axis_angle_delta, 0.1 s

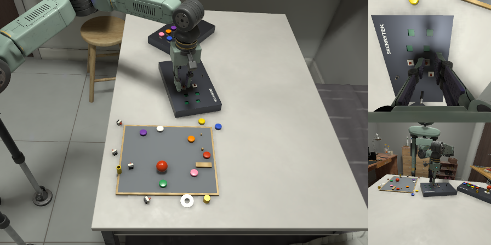R 784 69 69, 0 -2 -100, -99 -15 0, 21. Camera 649 -707 789, 13 64 -76, 99 -11 7

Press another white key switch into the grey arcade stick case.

position: -2.3 -3.5 0.8; rotation: -0.99 -0.17 0.02 1.8; gripper: 1.9
